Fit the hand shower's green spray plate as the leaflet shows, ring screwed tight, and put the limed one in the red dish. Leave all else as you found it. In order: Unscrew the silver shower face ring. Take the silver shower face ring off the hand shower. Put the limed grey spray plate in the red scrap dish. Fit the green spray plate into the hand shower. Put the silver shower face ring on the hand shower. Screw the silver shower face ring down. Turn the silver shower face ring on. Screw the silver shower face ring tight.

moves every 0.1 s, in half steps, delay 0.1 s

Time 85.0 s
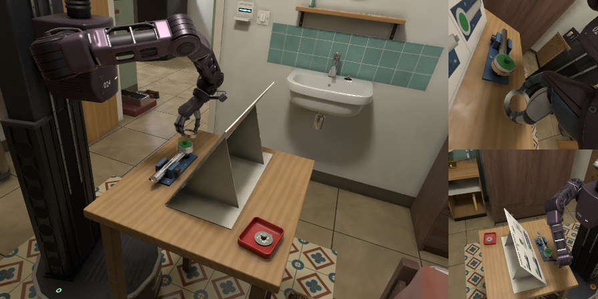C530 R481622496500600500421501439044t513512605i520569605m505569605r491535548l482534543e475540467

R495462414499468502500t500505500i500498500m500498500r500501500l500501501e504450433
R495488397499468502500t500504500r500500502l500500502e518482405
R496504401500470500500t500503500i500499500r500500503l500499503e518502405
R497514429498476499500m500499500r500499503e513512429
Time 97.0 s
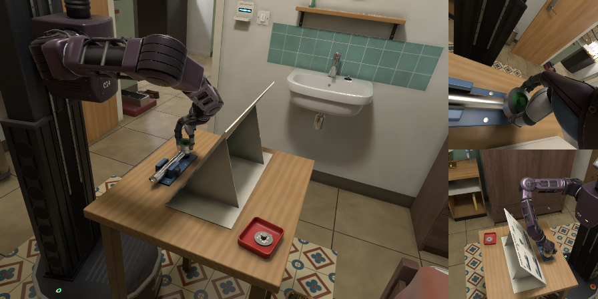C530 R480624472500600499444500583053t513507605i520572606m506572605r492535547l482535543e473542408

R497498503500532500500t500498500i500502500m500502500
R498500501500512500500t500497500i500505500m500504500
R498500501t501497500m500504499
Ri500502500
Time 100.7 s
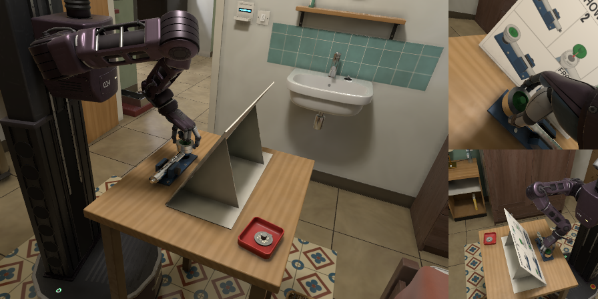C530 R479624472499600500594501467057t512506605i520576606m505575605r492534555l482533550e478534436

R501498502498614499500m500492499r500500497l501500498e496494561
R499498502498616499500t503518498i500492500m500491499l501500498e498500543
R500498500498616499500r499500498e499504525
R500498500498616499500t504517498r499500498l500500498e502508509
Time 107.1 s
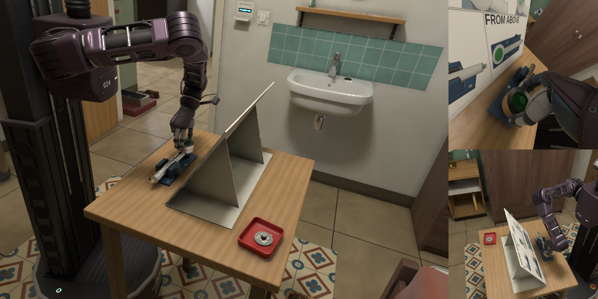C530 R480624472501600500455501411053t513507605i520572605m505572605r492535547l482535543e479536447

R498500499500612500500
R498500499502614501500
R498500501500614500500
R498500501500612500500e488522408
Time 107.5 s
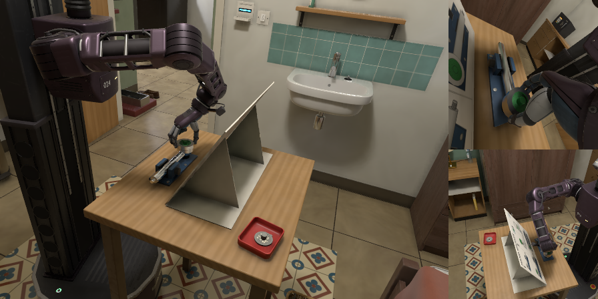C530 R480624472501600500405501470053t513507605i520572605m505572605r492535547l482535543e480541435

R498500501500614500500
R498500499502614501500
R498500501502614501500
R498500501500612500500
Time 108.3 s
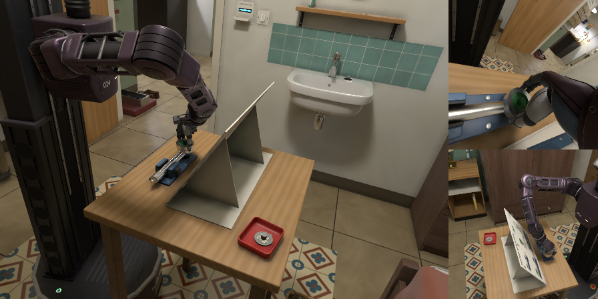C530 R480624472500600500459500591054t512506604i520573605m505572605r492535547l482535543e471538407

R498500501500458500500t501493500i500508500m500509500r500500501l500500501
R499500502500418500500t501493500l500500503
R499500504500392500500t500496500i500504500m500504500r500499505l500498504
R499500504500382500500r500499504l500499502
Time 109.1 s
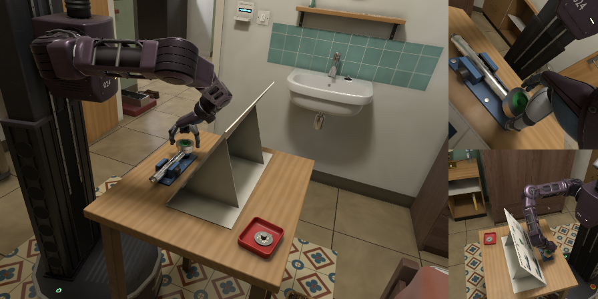C530 R480624472500600501400500507071t513498604i520581605m505581605r492534552l482533548e479546424

R499498504499380498500r500500502e503452602
R499498502498380499500e495448594
R498500501498382499500r500500501
R498500499498380499500
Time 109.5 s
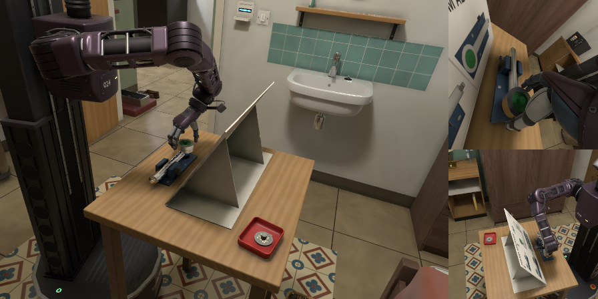C530 R480624472500600501428501431071t513498604i520581605m505581605r492534555l482533550e480539442

R498498499500380500500
R500498500500382500500e493478519
R498498501500384500500e496486501
R498500501500382500500e499494487
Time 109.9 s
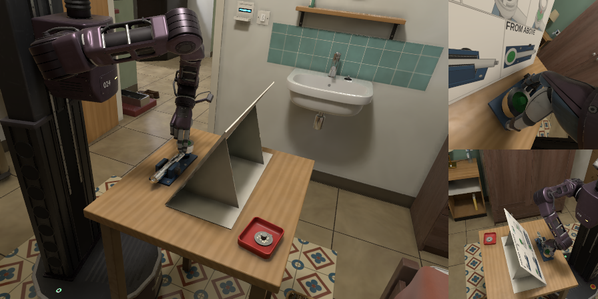C530 R480624472500600500503500400071t513498604i520581605m505581605r492534555l482533550e478534449

R499500502501382498500t500503501i500498501m500499500e502496471
R499500502501382498500t500509501i500495501m500496500r500500499l500500499e503502451
R499500502501382498500t500504500i500495500m500495500r500500501l501500500e500500438
R499498502502384501500i500498499
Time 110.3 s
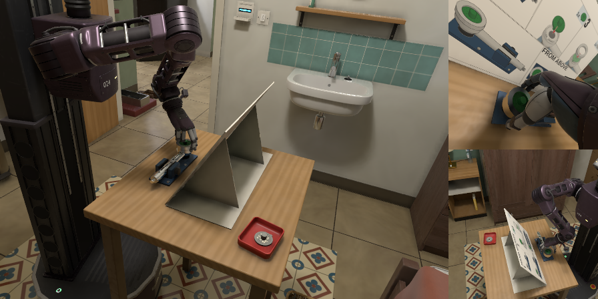C530 R480624472500600500576500435066t513501605i520579606m505580605r492534555l482533550e478533444

R498498501502402501500t500501499i500498499m500495500r500500501l500500501
R498498501500434500500t500502500i500496500m500495500e495498445
R499500502501468498500t500504500i500495500m500495500
R499500502502494501500t500501500i500498500m500499500
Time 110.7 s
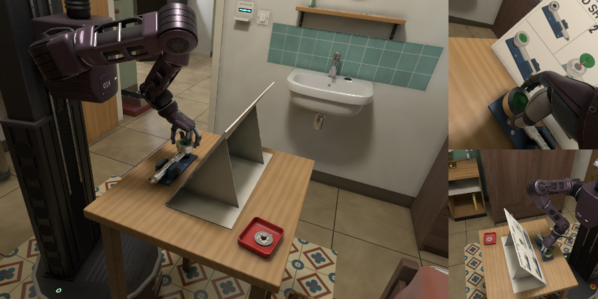C530 R479624472500600500600500497058t513504605i520575605m505574606r492534556l482533550e477531432

R499500502502518501500t500507500i500496500m500497499r500500499l500500499
R497500503500542500500t500514499i499493500m500494499r500500497l501500498e507508529
R499502502498566499500t501518499i499491500m500491499e507506556
R499500502498590499500i499491500m500491499l501500498e507504566
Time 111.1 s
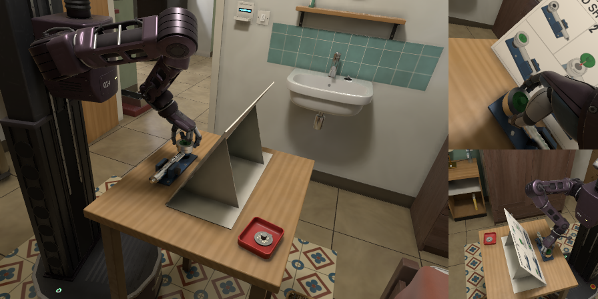C530 R480624472500600500599500488054t512506605i520573605m505573605r492534555l482533550e477533432

R499500502500604500500t502518498i499489499m500489498r500500498l501500498e502500567
R499500502500610500500r500500498e498498562
R499500502498610499500r500500498l500500498e497498549
R499500502498610499500t503519498i499490500m500491499r500500498l500500498e499504533
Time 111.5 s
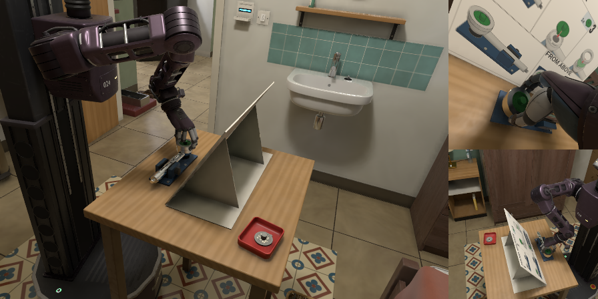C530 R480624472500600501570501428053t512507605i520572605m505572605r492534552l483533547e478533445

R498500501500610500500e501508519
R498500501500608500500r500500498l500500498e502510507
R499500502500608500500e504512495
R500500500500610500500
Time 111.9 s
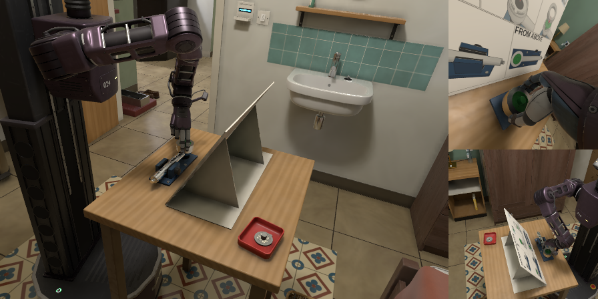C530 R480624472500600500500500400053t513507605i520572605m505572605r492534550l483533545e478534450

R500500500500608500500r499501498l500501499
R500500500499608502500
R498500499499610502500
R498500499500610500500
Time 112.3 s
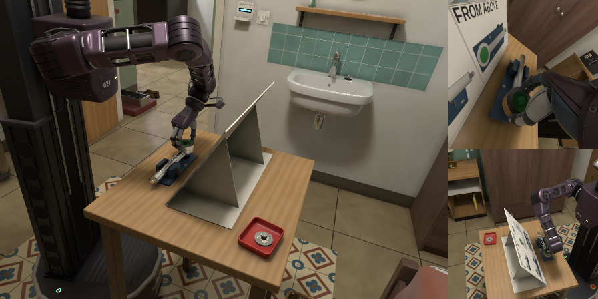C530 R480624472500600500431500428053t513507605i520572605m505572605r492534548l482534544e479539443

R498500501500590500500e500522434
R498500499500562500500
R498500499500532500500
hold
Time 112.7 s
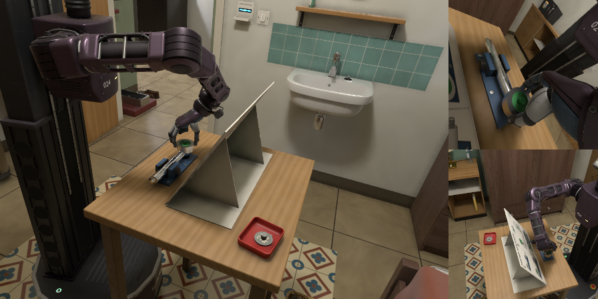C530 R480624472500600500402500483053t513507605i520572605m505572605r491534548l482534543e480542432

R498500501
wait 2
Rt503532494i498484498m500485497r500502500l500501500
Rt505546485i498475496m500477494
R498500501500506500500t505548482i498474495m500476493
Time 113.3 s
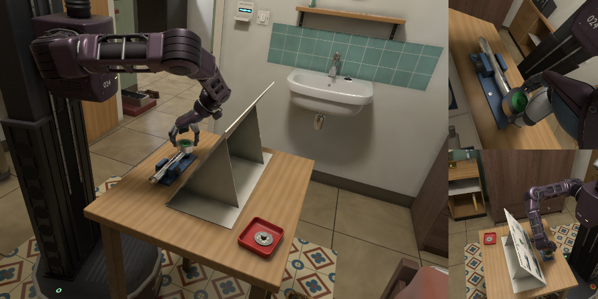C530 R480624472500600500401500488052t513507605i520572605m505571605r491535548l482534543e479542431

R498500501500518500500t505549482i498473495m500476493
R498500499500526500500t505549481r500500499
R498500499500530500500t505546484i497475495m499477494l500500499
R498500499500530500500t505539489i497480497m499481496
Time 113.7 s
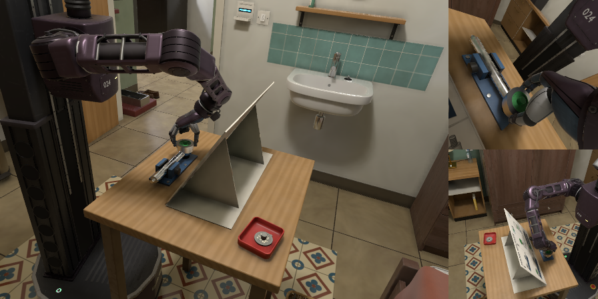C530 R480624472500600500400500500051t512508605i521571605m506571605r491536547l482535543e479542429

R498500501500530500500t505530494i497484498m499485497e494512467
R498500501500530500500t504521497i498489499m500490498
R498500501500530500500t503516499i499492500m501493499
R498500501500530500500t502513499i500493500m501494499
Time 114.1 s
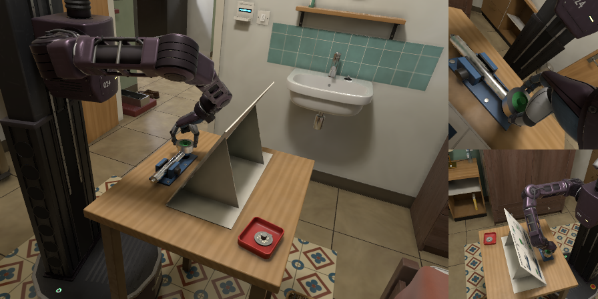C530 R480624472500600500402500521052t513506605i519572605m504571605r491536547l481535542e478544423

R498500501500532500500t502519498i499491499m501492499
R498500499500530500500t503531494i499485498m500487497r500500501l501500501
R498500499500530500500t505546486i498477496m500479494
R498498501500530500500t506550482i498474495m500476493
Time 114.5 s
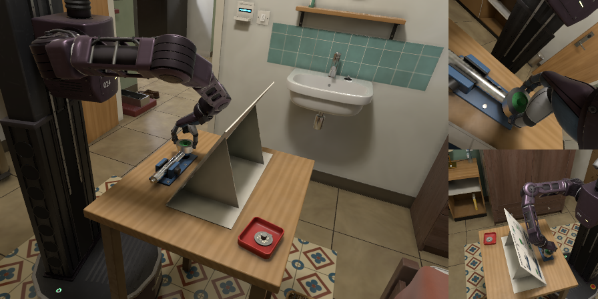C530 R480624472500600500409500541052t512506604i520571605m505571605r492536547l482535543e477543418

R498498501500530500500t506550481m500475493
R498498501500530500500m499476493r500500499
R498498501500530500500t507545485i497477496m499478494l500500499
R498500501500530500500t508538490i497481497m499481496
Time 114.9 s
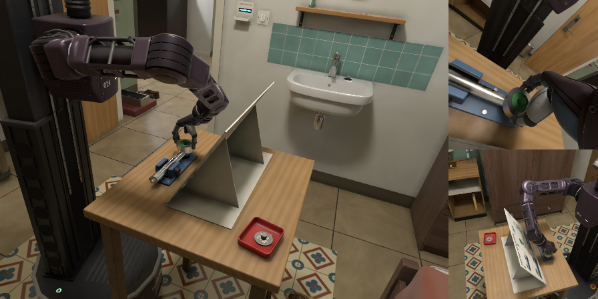C530 R480624472500600500419500559051t510507604i521571605m505571605r492536548l482535543e475543414

R498500501500530500500t508529494i498485498m500486497r500501499
R498498501500532500500t508521497i498489499m500490498
R499498502500532500500t509516499i498492500m500492499
R499498502501526498500t509513500i498494500m499494500
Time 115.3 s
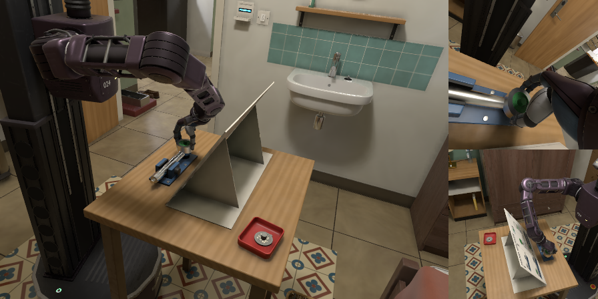C530 R480624472499600500433500574052t510506604i521571605m506572605r492537547l482535542e474541410

R499498502501520498500t510518499i498492500m499492499
R499500502500514500500t508528495i498487498m499486497r500499501l500500501
R501500504500512500500t506541488i497479496m499478494
R501500504500512500500t507549481i497474494m499474491
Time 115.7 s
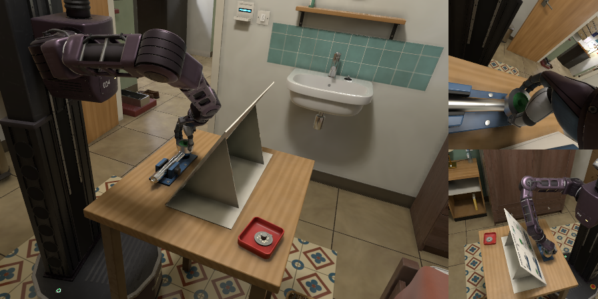C530 R479624472500600500443500582052t513507605i521570605m505572606r492536547l482535543e472540408

R501498504500512500500t507550481m499474492
R501498504500512500500t507549481i497475495
R501500504500512500500t507544485i497478496m499477494r500501499
R501500504501512498500t506537490i497482498m499481496l500500499
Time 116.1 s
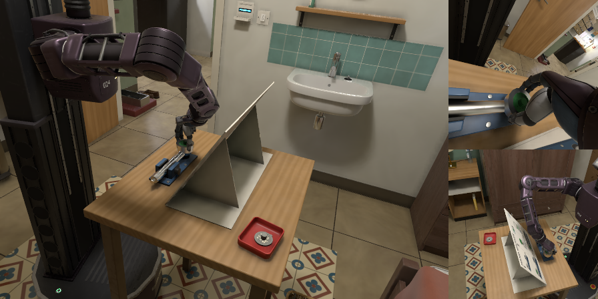C530 R479624472500600500449500586051t514507605i521570605m505571605r492536548l482535543e472539408

R501498502501512498500t506529494i497486498m499486497
R501498502500512500500t506520497i497491499m499490498
R501500504500512500500t506516499i498493500m499492499
R501500504500510500500t506512499i498494500m499493499
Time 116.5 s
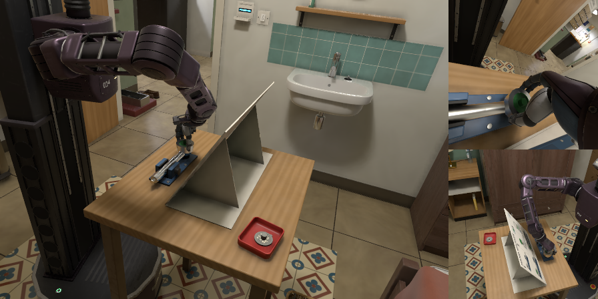C530 R479624472500600500455500589052t512506604i521570605m506572605r492537547l481535542e471538407

R499500502500496500500
hold
hold
hold
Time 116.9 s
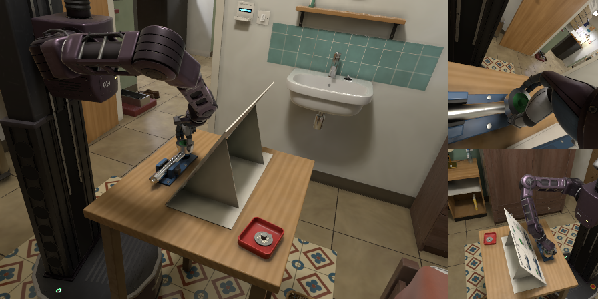C530 R479624472500600500453500588055t513505604i521571605m505573606r492537547l481535542e471539407

hold
Rt503507500i499497500m500496500
Rt501500500i501500500m500499500
Rt500498500i500502500m500502500
Rt500497500i500503500m500503500
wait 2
R499498502500496500500t500494500i500507500m500506500r500499501l500500502
R501498502500486500500t500495500r500498505l500499502
R501500502500464500500i499505500r500499504l501498505
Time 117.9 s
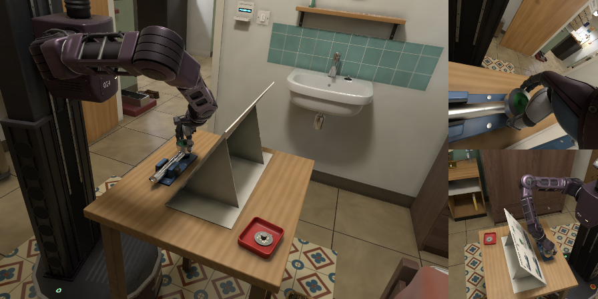C530 R479624472500600500451500587066t513500604i521577606m505578606r492536547l481535543e471539407

R499500504498432499500r500499506l501499503
R499500504498410499500r500499504
R499500504500402500500r500499504l500500501
R499500502500400500500t500506501i500499500m500498500l500500503
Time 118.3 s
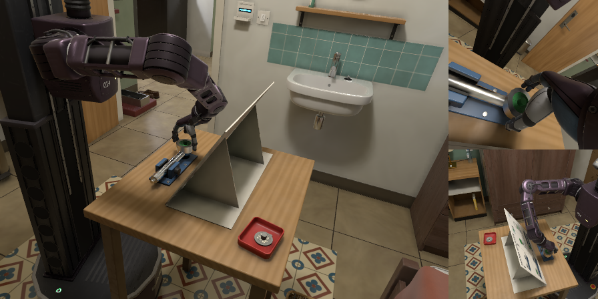C530 R480624472500600500416500555071t513497604i520580606m505581606r492534554l482533547e475542413

R499498502500400500500t500517501i500493501m500493500r500500499l500500502
R498500501498400499500t500505500i500496500m500496500r500500501l500500502
R498500501498400499500t500499500i500499500m500500499e513492574
R497500503498414499500t500508500i500498500m500496499r499500500
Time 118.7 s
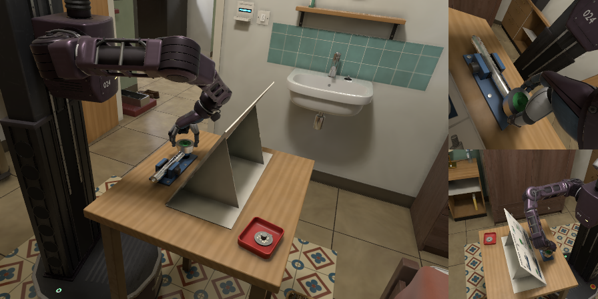C530 R480624472500600500401500488058t514505605i520576606m505576606r492534555l482533549e479545426

R497498503500444500500t501529496i499487500m500485498r500500498l501500498e502482544
R498498501500472500500t503546487i499477498m500477495
Rt502546484i499477497m500478495r500500497
R496498499499496498500t502547482i499475496m500476494l500500498
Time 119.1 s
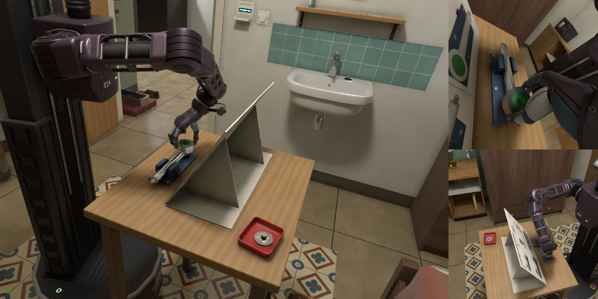C530 R480624472500600500411500454052t516508605i520573606m505572605r492534554l482533548e480543436

Rt501545484i498477496m500477494r500500498
R496498499500500500500t499539488i498480497m501481496r500500498l500500498
Rt498531493i498486499m501486498r500500498
Rt496522496i499491499m502491498r500500498l501501498
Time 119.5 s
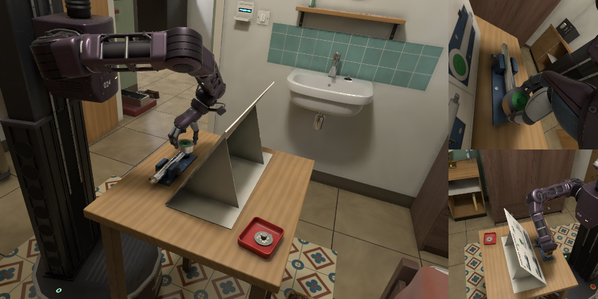C530 R480624472500600500411500454052t516508605i520572606m504572605r492534551l482533546e480543436

Rt497513499i500495500m501495500l500500499
Rt497511499i500501500m501499500r500500505l500499505
Rt498519498i500497500m501495500r500500505l500499505
Rt500533493i499489499m501488498r500501502l500500502
Rt502547484i498479498m500479495r500501498l500501498
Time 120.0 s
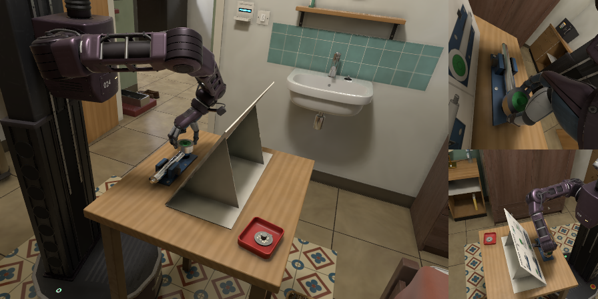C530 R480624472500600500411500454054t515507605i520574606m504573605r492533554l482532548e480543436

Rt504554476i498474496m500474492l501500498
Rr500500498l501501498
R496498499500510500500r500500498l501501498
R496500499498522499500t503550480i498477497m501478494r500500498l500500498
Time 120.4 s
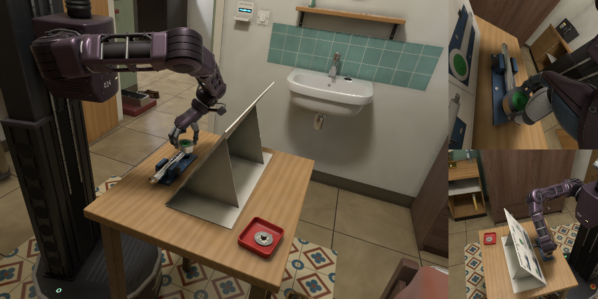C530 R480624472500600500411500454051t516509605i521573606m503572605r492534552l483533547e480543436

R496500499500530500500t502543485i498482498m501481496r500500498l500500498
R496498501500530500500t503535490i497487499m501485497r500500498l500500498
R496498501500520500500t506527495i497492500m501490499r500500498
R495500503500510500500t509522497i497494500m500492499
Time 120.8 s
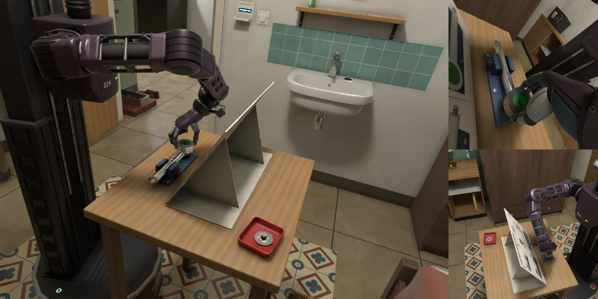C530 R480624472500600500404500470052t509509605i522572606m505573605r492534549l482534544e480543433

Rt510519498i497496500m499493499r499501499l500501499
Rt508517499i497497500m499494500
Rt510524497i497493500m499490499l500501500
R496498501500508500500t511538490i498485499m499483497r500501501l500500501
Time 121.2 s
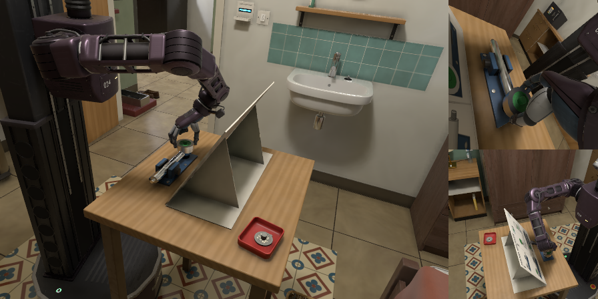C530 R480624472500600500404500472053t511508605i520573606m505573605r491535548l482535543e480543433

R496498501500520500500t512552478i498476496m499475493
R496500499500524500500t512554475i498474496m499474492r500501500
Rt514554475l500500499
R496498501t516553476i497475496r500501499
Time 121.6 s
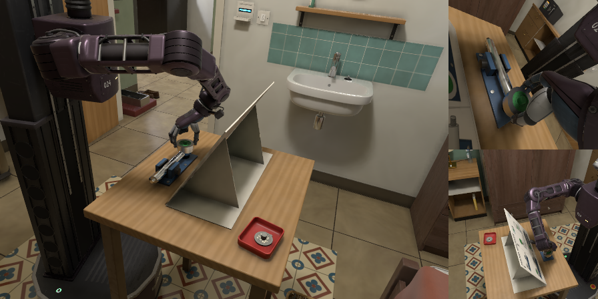C530 R480624472500600500402500480051t509509605i521572606m506573605r492536548l482535544e480543431

Rt517547481i496480497m498478494
Rt518540487i496484498m498483496r500500499l500501499
R498498501500500500500t516531492i496489499m498487497r500500498
Rt514529494i496490500m498488498r500500499
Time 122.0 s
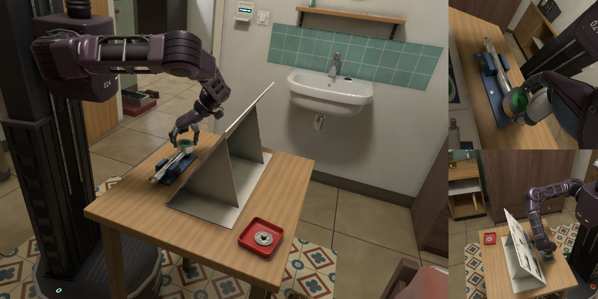C530 R480624472500600500402500481051t509509605i521573606m505573605r492536547l481535542e480543431

hold
Rt513529494
R498500501500500500500
hold
hold
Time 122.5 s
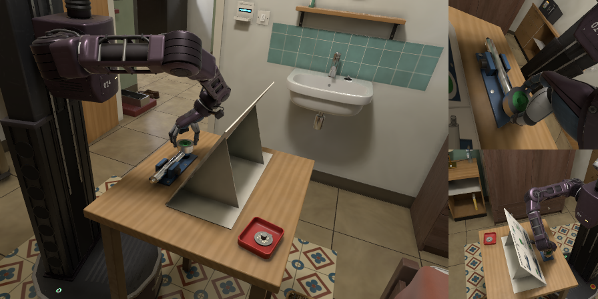C530 R480624472500600500402500478052t510509605i519574606m504573605r492536546l481536542e480544432

hold
Rt512528494i498489499m499488498
R496498499t506513499i499495500m499494499
R494498498500496500500t500499500i500501500m500501500
R494500498498490499500t500498500i500503500m500503500
R496500499498490499500t501497500i500505500m500505500
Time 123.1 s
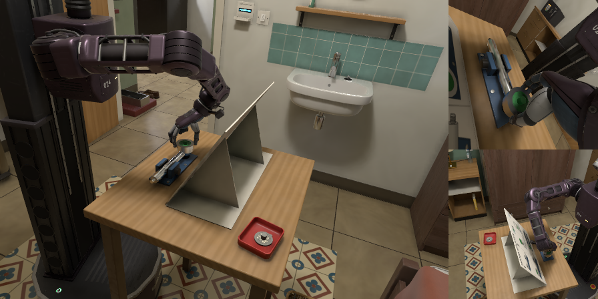C530 R480624472500600500403500474055t510506605i519574606m504574605r492536546l481536542e480543432

R498498499t502490499i500508500m501507500r500499502l500499501
R498494501t503488499i500508500m501507500r500499503l501498504
R499484502t502487499i500508499m501508500r500498506l501497504
R498470501501500498500t501494500i500503500r500500504l501499505
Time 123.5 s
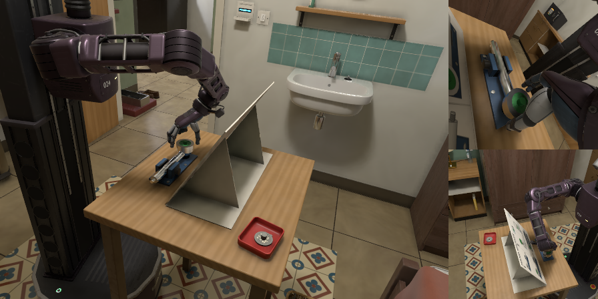C530 R480624472500600500404500471074t512496604i520584606m505581605r492535549l482534544e480543433

R493448502500500494500t500499500r500500502l500500503
R485430502497500487500r500500502l500500502
R475428501492500477500l500500501
R465438499488500468500t500501500l500500501
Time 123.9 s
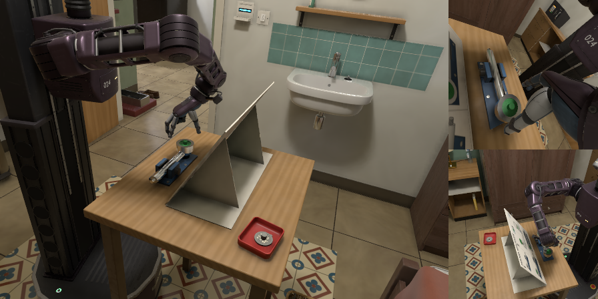C530 R478613472507600499404506471081t513492604i520586605m505586605r492535553l482533548e478535431

R461448500487500463500r500500502l500500501
R460452501487500463500l500500501
R460454501487500463500
R461454500488500461500r500499501l501500501e450416538
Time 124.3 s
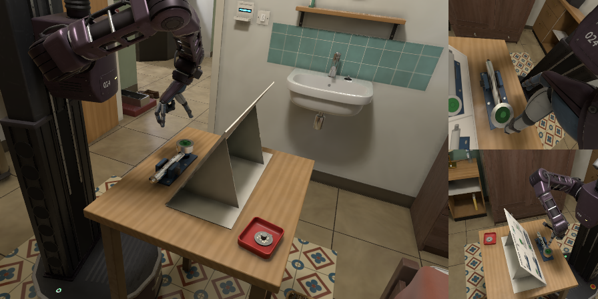C530 R472602471532594490409528470080t513493604i520586605m505586605r492535555l482533549e472518433

R461454500488502461500
R463456500487502463500
R465458501487500465500e452446539
R467462499488500470500e465464528
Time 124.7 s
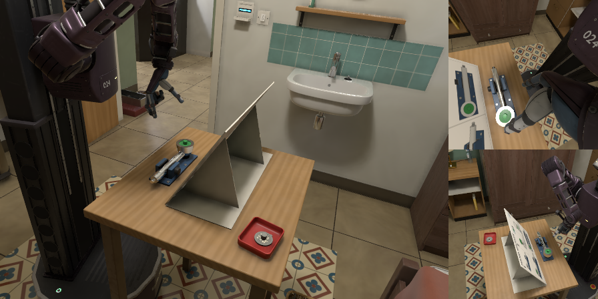C530 R465592471556581483419549467080t513493604i520586605m505586605r492534556l482533550e461502441

R477472500492500477500e481482517
R485484500494500484500e489490509
R494492500e497498503
hold
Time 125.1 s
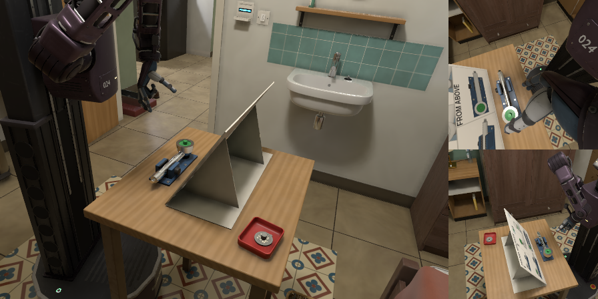C530 R461587470568570479427559464080t513493604i520586605m505586605r492534556l482533550e456497445

hold
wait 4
R501500502
hold
R499500502
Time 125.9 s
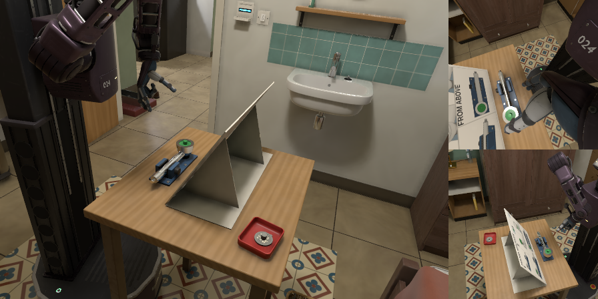C530 R461587470567571478427558464080t513493604i520586605m505586605r492534556l482533550e456497445

hold
hold
hold
hold
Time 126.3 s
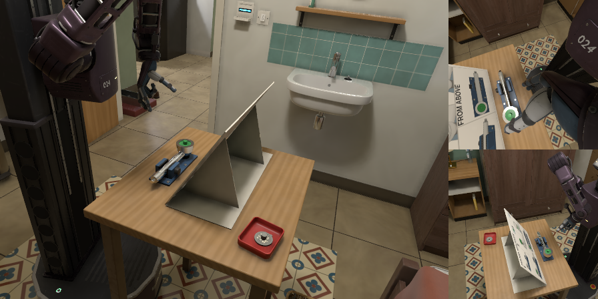C530 R461587470567571478427558464080t513493604i520586605m505586605r492534556l482533550e456497445

hold
hold
hold
hold
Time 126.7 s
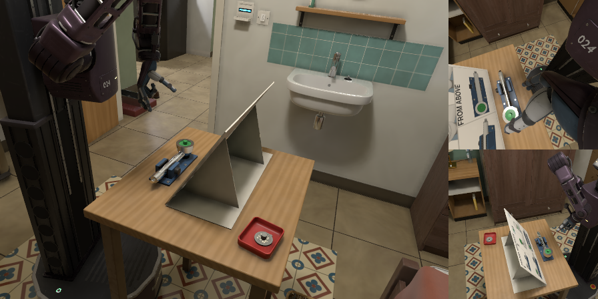C530 R461587470567571478427558464080t513493604i520586605m505586605r492534556l482533550e456497445

done
